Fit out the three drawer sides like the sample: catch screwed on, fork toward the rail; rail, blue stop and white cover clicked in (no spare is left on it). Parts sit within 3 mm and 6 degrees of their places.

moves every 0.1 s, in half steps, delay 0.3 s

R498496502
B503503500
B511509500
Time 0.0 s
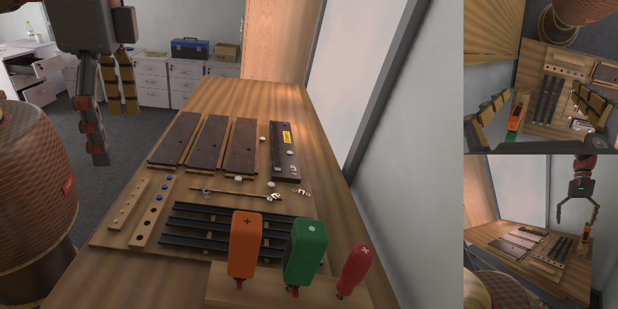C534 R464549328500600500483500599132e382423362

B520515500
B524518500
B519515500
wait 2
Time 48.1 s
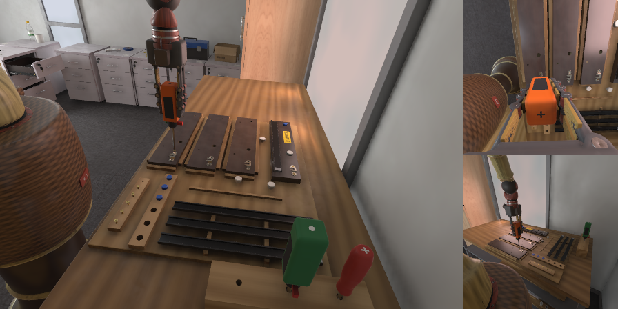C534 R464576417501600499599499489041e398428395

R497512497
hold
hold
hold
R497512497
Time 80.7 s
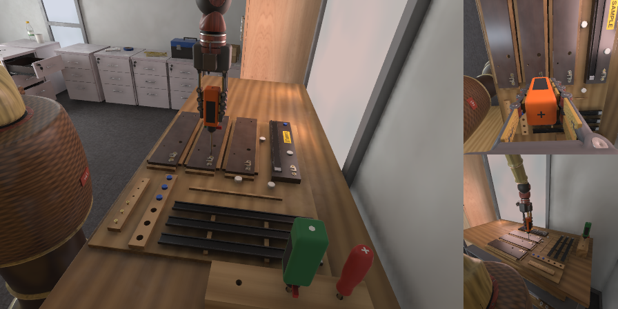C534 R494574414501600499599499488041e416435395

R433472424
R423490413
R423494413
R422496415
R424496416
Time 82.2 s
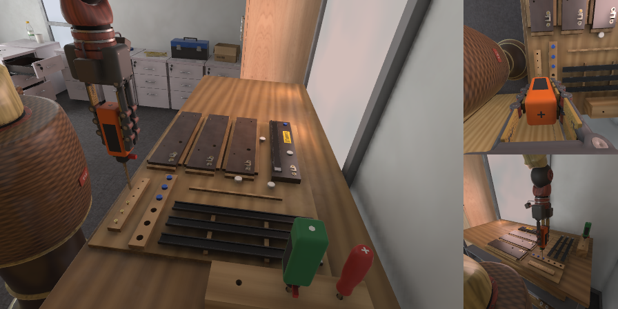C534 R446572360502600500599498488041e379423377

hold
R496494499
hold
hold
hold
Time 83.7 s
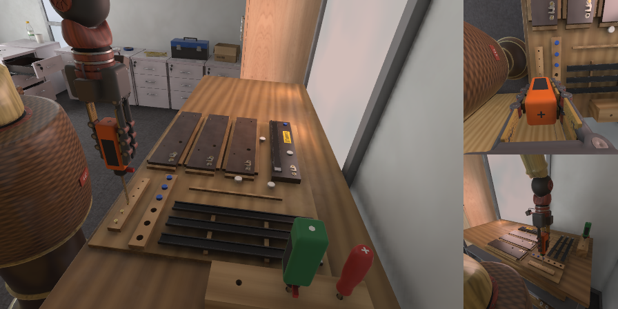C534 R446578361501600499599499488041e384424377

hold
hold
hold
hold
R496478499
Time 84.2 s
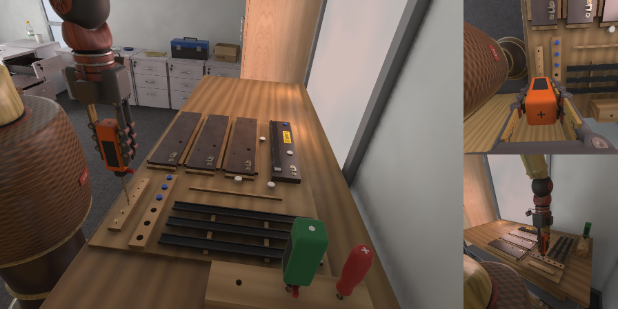C534 R446578361501600499599499488041e385425376

R498456502
R513438513
R528438529
R555454549
R576474566
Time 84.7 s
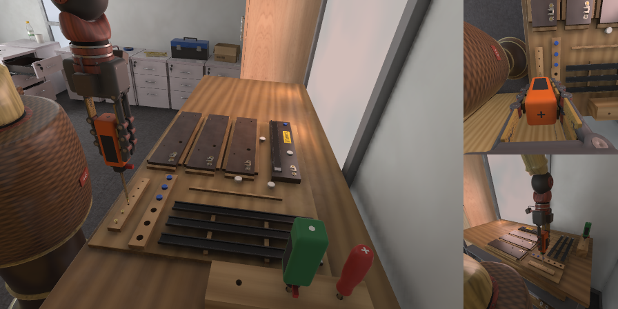C534 R446572362501600499599499488041e379423378

R586490574
R588494577
R584494576
R582494575
R582494575
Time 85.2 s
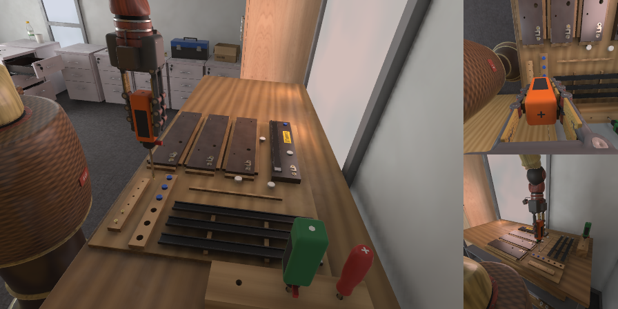C534 R464567377500600498599500488041e389424381

R584496576
R582502573
R576510566
R553522546
R529530525
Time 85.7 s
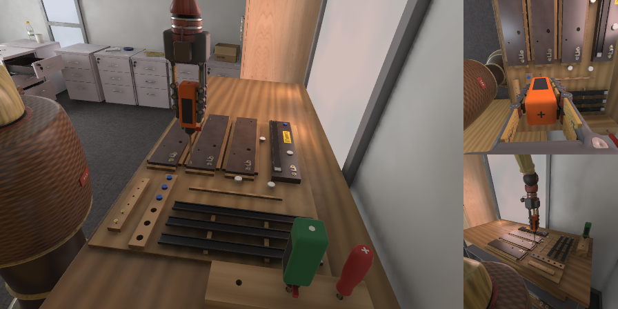C534 R485567396500600499599500488041e405429387

R508522508
hold
hold
hold
hold
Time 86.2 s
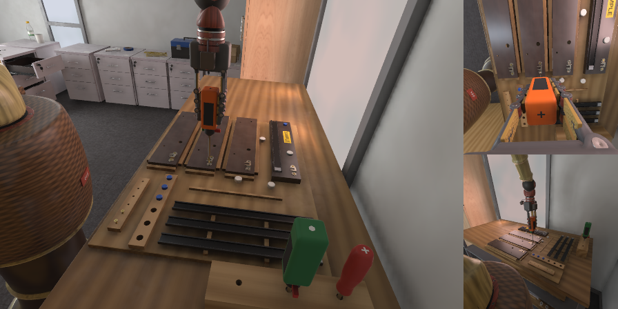C534 R493573403501600499599499488041e413434391

hold
hold
R498500500
R499504504
R499506504
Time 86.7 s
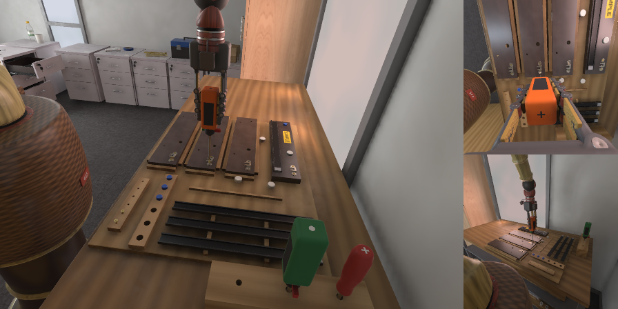C534 R493573403501600499599499488041e414434391

R500504502
R498502498
R497500497
hold
R497498497
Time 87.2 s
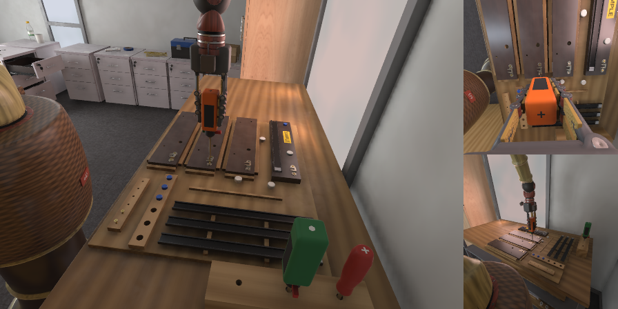C534 R493575404501600499599499488041e415435391

hold
hold
hold
R498496498
R498498498
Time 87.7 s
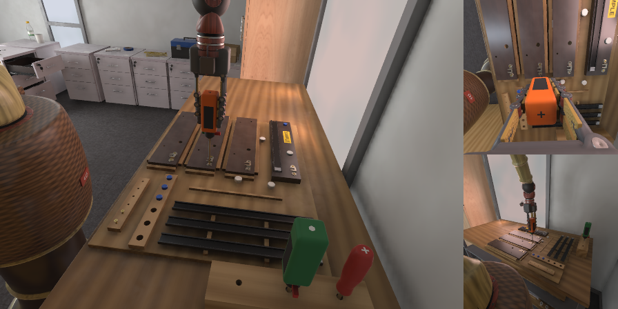C534 R493576404501600499599499488041e415435391

hold
R498500498
hold
R498502498
hold
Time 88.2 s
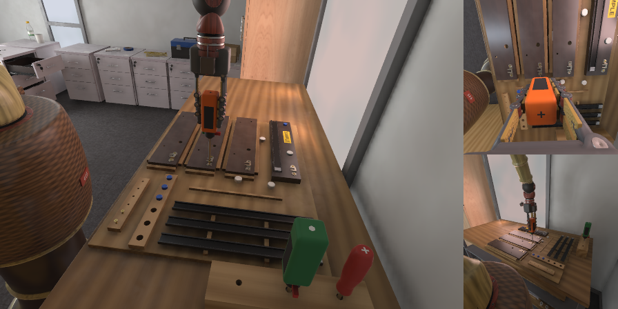C534 R493576404501600499599499488041e415435391

R497502497
hold
hold
hold
hold
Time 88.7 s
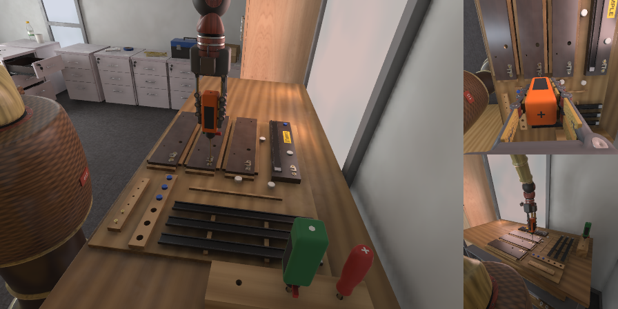C534 R493576404501600499599499488041e416435391

hold
hold
hold
hold
hold
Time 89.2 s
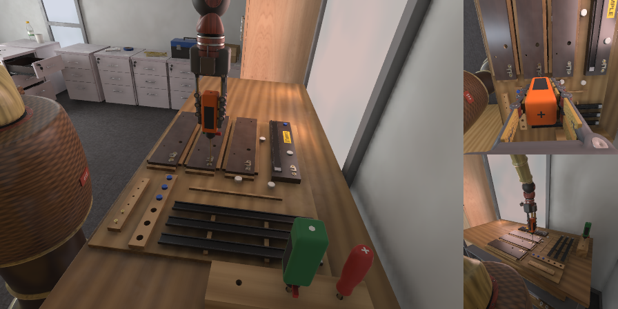C534 R493576404501600499599498488041e415435391

hold
hold
hold
hold
R494502499
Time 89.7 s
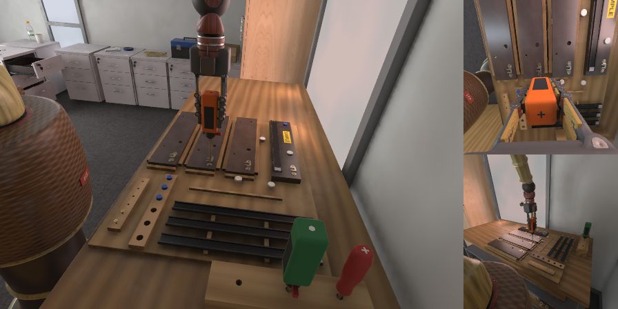C534 R493576404502600499599498488041e415435391

hold
R494502499
hold
hold
hold
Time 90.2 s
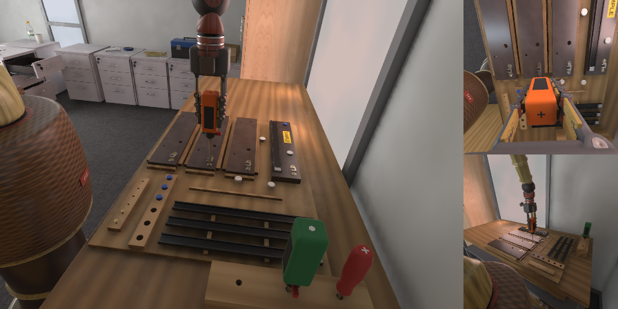C534 R493576404502600499599498488041e415435392

hold
R497502497
hold
hold
hold
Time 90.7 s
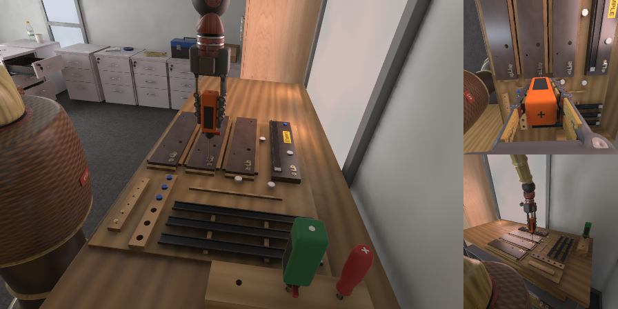C534 R493576404501600499599499488041e415435391

hold
hold
hold
hold
hold
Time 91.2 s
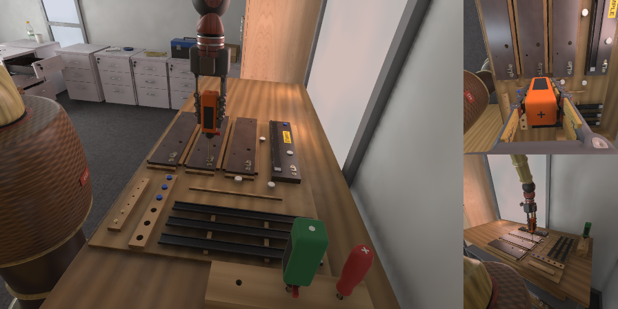C534 R493576404501600499599499488041e416435391

hold
hold
hold
hold
R496502499
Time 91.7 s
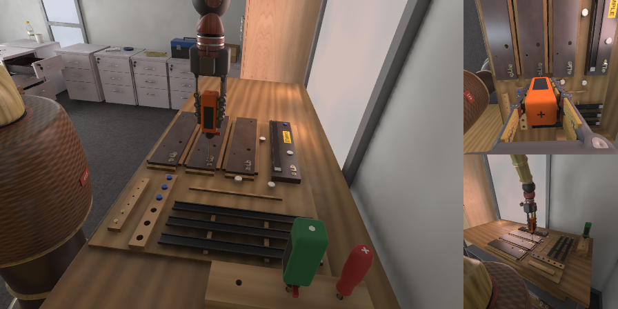C534 R493576404501600499599499488041e416435391

hold
R497504497
R497506497
R497510497
R495512497
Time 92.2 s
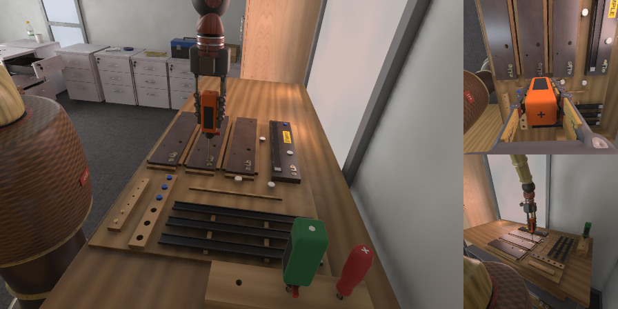C534 R493576404501600499599499488041e416435392

hold
hold
R497514497
hold
hold
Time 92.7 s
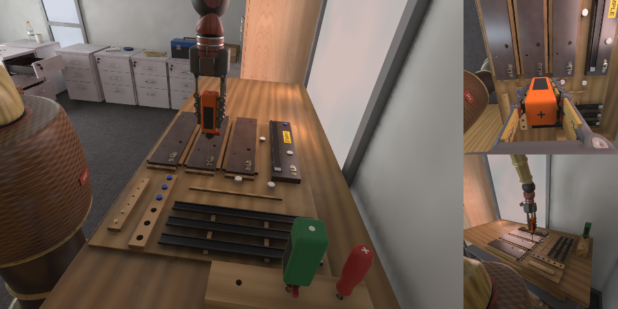C534 R493576404501600499599499488041e416435391

R495514497
hold
hold
R494514499
hold
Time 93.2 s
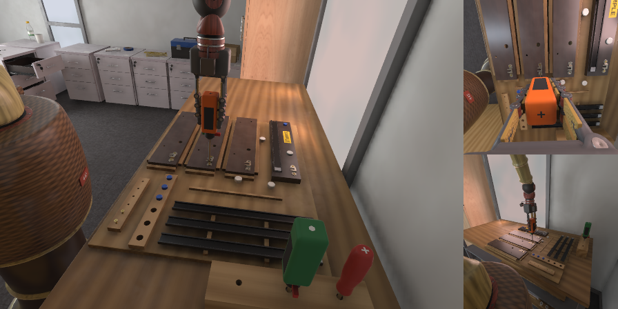C534 R493576404501600499599499488041e416436392

hold
R495514497
hold
R495514497
hold
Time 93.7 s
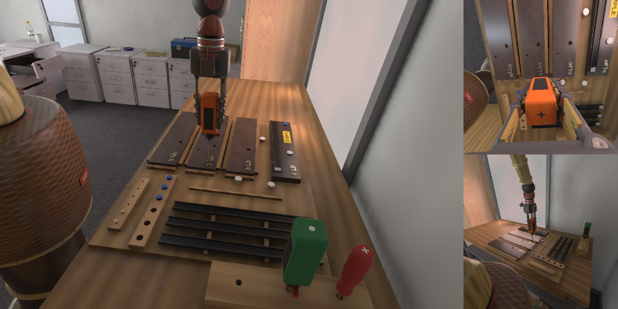C534 R493577404501600499599499489041e416436392

R495514497
R495514497
R495514497
R495514497
R495516497
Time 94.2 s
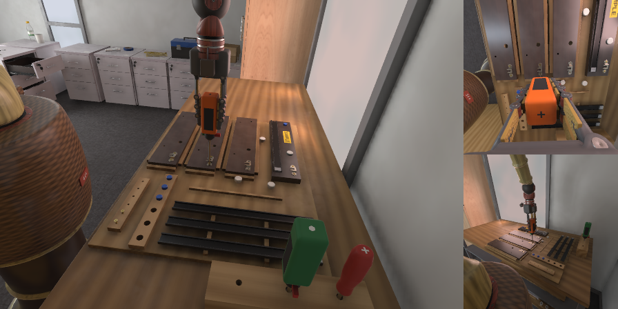C534 R493577404501600499599499489041e417436392

hold
hold
R495516497
hold
hold
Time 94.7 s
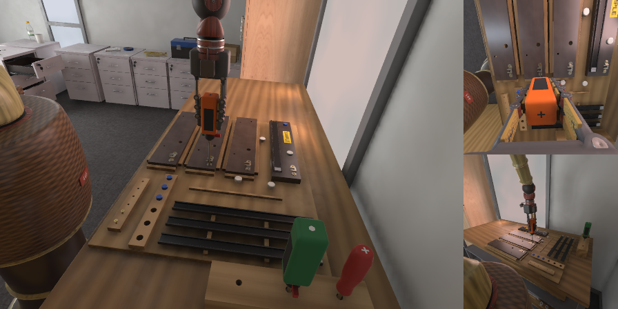C534 R493577404501600499599499489041e417436392

R494516499
hold
R495516497
R495516497
R495518497
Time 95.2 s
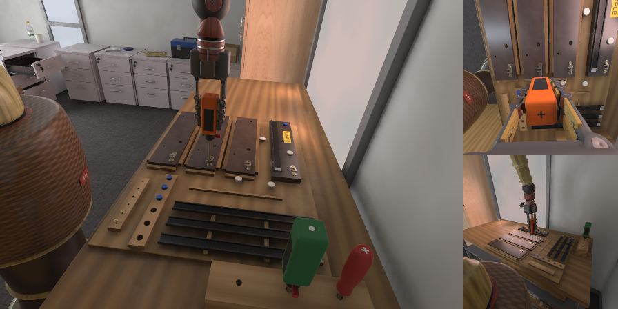C534 R493578404501600499599499489041e417436392

hold
hold
hold
R495518497
hold
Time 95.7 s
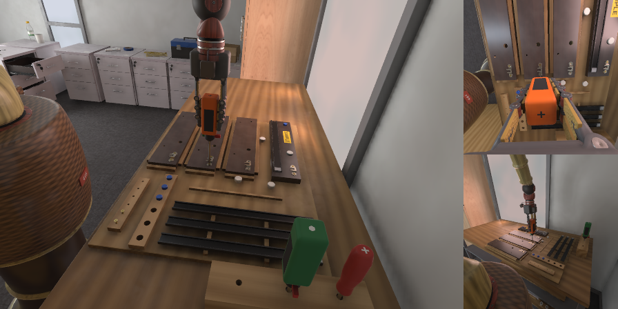C534 R493578404501600499599499489041e417436392

R493518496
hold
hold
R495520497
hold
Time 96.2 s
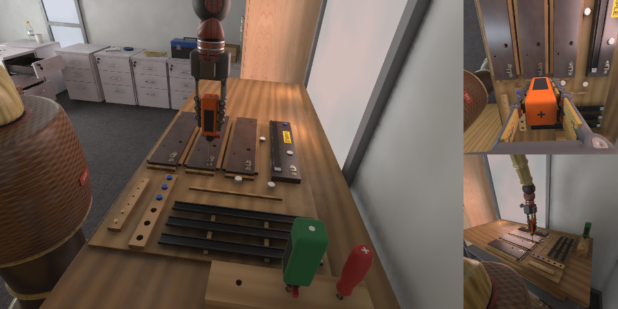C534 R493578404501600499599499490041e417436392

hold
hold
hold
hold
R493500496
